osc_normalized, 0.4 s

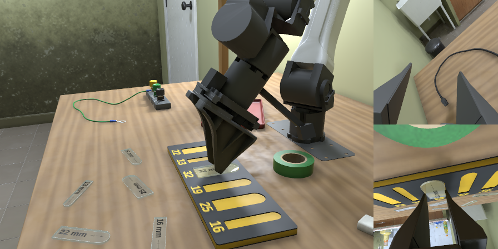R 272 -216 24, 61 -1 -79, 3 100 0, 31. L 345 307 152, 91 -22 -36, -42 -59 -69, 75. Camera 437 232 263, -24 -91 -35, -96 27 -4

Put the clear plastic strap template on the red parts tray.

[0.029, -0.190, 0.202, -0.003, -0.003, -0.216, 0.45, 0.000, 0.000, 0.000, 0.000, 0.000, 0.000, -1.00]
